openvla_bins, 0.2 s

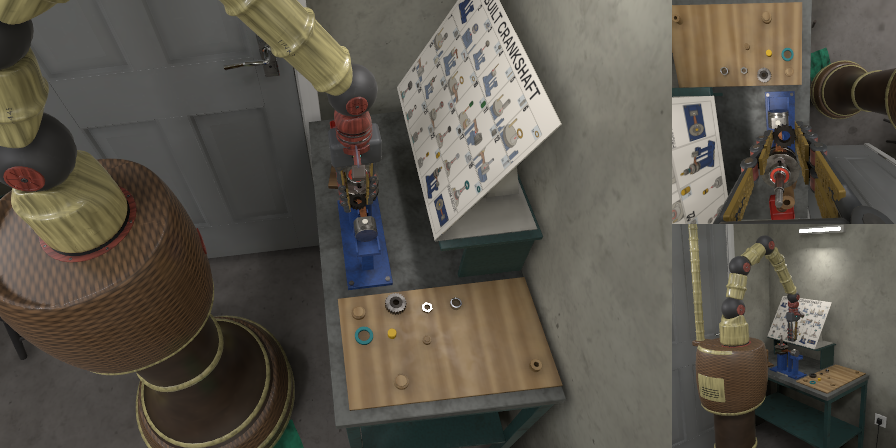R 45 -56 1035, 7 58 81, -99 13 -1, 35. Base. Camera 1096, -7 -57 -82

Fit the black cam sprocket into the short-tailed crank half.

127 90 140 128 128 128 57 128 128 128
